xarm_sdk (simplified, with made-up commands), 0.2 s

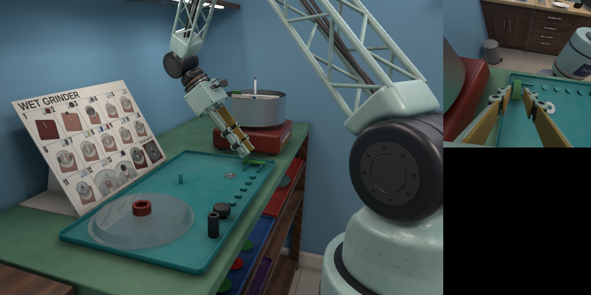R 446 -476 62, -64 0 -77, -1 100 0, 36. Base. Camera 118 536 408, 35 -88 -31, -93 -37 0
arm.set_servo_cartesian([445.8, -476.1, 61.8, 179.8, -39.6, -179.2])
arm.set_gripper_position(176)
base.move(0.0, 0.0, 0.0)

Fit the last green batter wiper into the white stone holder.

arm.set_servo_cartesian([448.6, -477.7, 51.9, 179.9, -39.8, -178.6])
